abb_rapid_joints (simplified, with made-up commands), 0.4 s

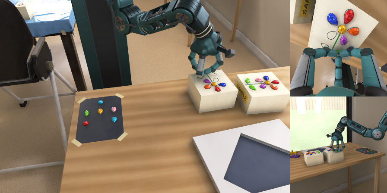R joints -31 21 96 29 -88 138, 442 277 841, 0 0 -100, -18 -98 0, 7, tips 0 -12 136, 10 6 136, -10 6 136. Torso joints 655. Base. Camera 1018 -75 1299, -74 18 -64, 28 96 -5
MoveAbsJ [-30.8,21.3,95.7,29.0,-88.2,137.6], v10, fine, tool0;
g_MoveTo 7.3;
Set_thumb [0.0,-12.4,136.2];
Set_index [10.1,5.8,136.5];
Set_middle [-10.2,5.9,136.4];
Set_torso [655.3];
Set_base [0.0,0.0,0.0];

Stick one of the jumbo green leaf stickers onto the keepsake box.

MoveAbsJ [-30.8,21.1,93.8,29.0,-86.5,136.6], v20, fine, tool0;
g_MoveTo 0.0;
Set_thumb [0.0,-8.2,134.3];
Set_index [3.8,2.1,133.1];
Set_middle [-3.7,2.1,133.0];
Set_base [0.1,0.0,0.0];
